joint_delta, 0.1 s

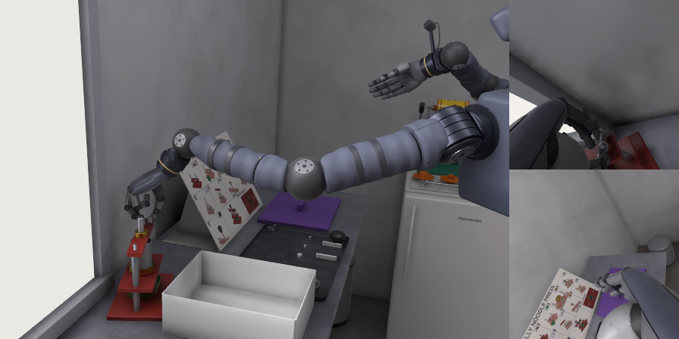R joints 94 12 -64 122 47 -99 162, 458 110 503, 38 84 -38, 81 -50 -30, 96, tips 15 -12 123, 21 106 124, 4 106 125, -13 107 122, -28 104 102. L joints 41 65 -14 49 33 -68 39, 488 787 189, 0 1 -100, -39 -92 0, 16, tips 18 -29 123, 23 -63 125, 6 -57 122, -10 -40 58, -21 -40 52. Torso joints 849. Base. Camera -732 1150 711, 84 -46 -30, -47 -88 4

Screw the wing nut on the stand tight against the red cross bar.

R500501501501501499500500t500500500 L482522497502576539409485t498489497i499511497m500501500r500499499l500499499 B500500500
